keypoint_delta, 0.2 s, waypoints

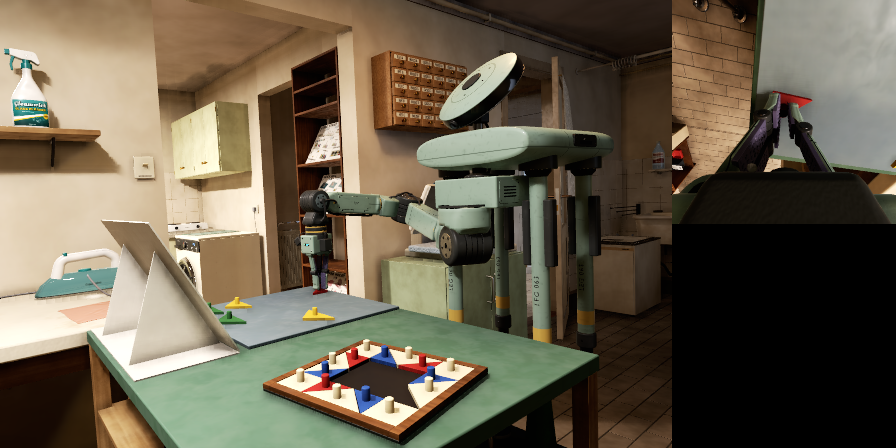R -65 257 1334, 0 100 0, -66 0 -75, 9. Base. Camera 294, 0 6 100, 100 5 0

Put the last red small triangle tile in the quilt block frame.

R500486500494499492506499506 B500500500
